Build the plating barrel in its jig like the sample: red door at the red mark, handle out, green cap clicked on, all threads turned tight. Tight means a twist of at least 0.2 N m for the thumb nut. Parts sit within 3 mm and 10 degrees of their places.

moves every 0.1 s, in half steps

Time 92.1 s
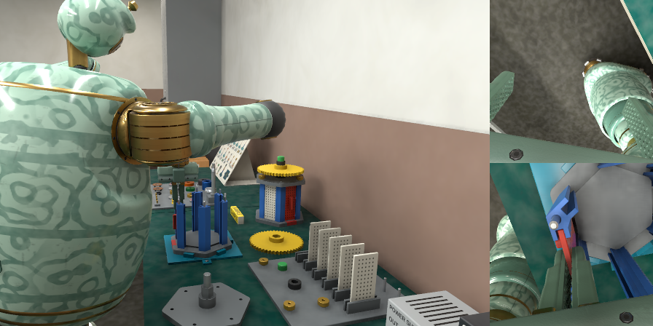C511 R456587519499600501597500524004e515519480 L372542567500600500584500446110e310507537

hold
hold
R500498500
R500492500
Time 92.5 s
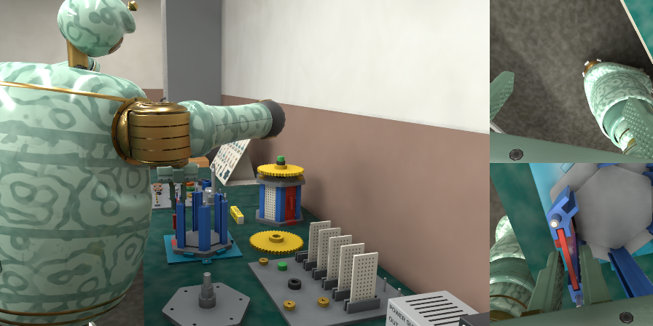C511 R456587519500600501597500524017e515518480 L372542567500600500584500446110e310507537

R500482500
R501466498
R504444498500502500500
R518434494499508502500
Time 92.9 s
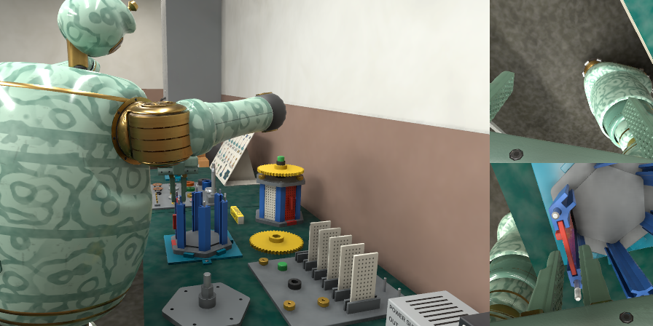C511 R457580519500600501597500524017e516513479 L372542567500600500584500446110e310507537

R541440487499518502500
R572458479498532499505
R599478469498546499500
R616494464500554500500e570494414
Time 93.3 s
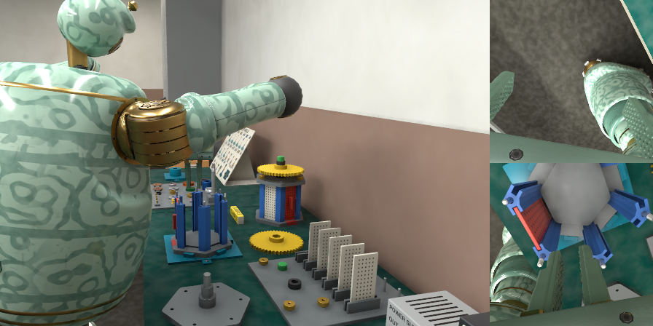C511 R468570515500600501600500506017e525504468 L372542567500600500584500446110e310508537

R626500460500556500500e569506404
R627506458498558499500e559502400
R628510459498558499500e547502402
R627512461498558499500e539508402
